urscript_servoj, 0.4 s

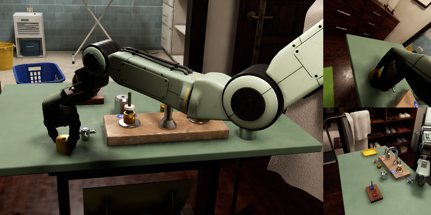R joints -25 35 62 -3 -61 3, 735 286 832, 0 0 -100, 93 38 0, 21, tips 20 27 148, 20 80 150, 8 54 76, -14 51 67. Torso joints 645. Base. Camera -83 557 1278, 76 -53 -39, -55 -83 4
servoj([-0.4352, 0.6063, 1.0854, -0.0594, -1.0642, 0.0515])
rq_move(209)
set_thumb([0.020, 0.027, 0.148])
set_index([0.020, 0.080, 0.150])
set_middle([0.008, 0.054, 0.076])
set_ring([-0.014, 0.051, 0.067])
set_torso([0.645])
set_base([0.000, 0.000, 0.0000])

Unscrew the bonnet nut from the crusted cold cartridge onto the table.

servoj([-0.4348, 0.6032, 1.0802, -0.0591, -1.0531, 0.0519])
rq_move(204)
set_thumb([0.020, 0.026, 0.148])
set_index([0.020, 0.082, 0.150])
set_base([0.000, 0.000, -0.0001])
